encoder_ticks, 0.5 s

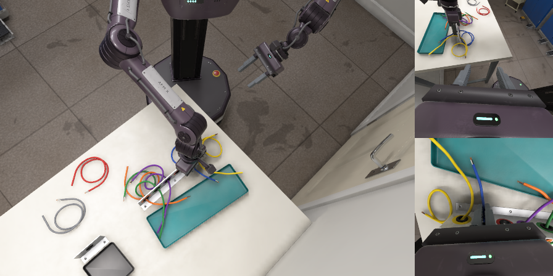R joints 96 12 -121 60 -58 19 -82, 630 -98 37, 10 9 -99, 70 -71 0, 5. L joints 83 92 -91 141 -36 14 -110, 369 125 187, 25 -75 -61, -95 -32 0, 60. Torso joints 697. Camera 894 -195 1136, -31 14 -94, 17 98 9
3139,2189,667,2727,1390,2259,1113,5,2993,3099,1007,3651,1639,2207,795,60,697

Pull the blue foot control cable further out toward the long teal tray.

3131,2256,723,2797,1459,2155,1207,0,2993,3099,1007,3651,1639,2207,795,60,697
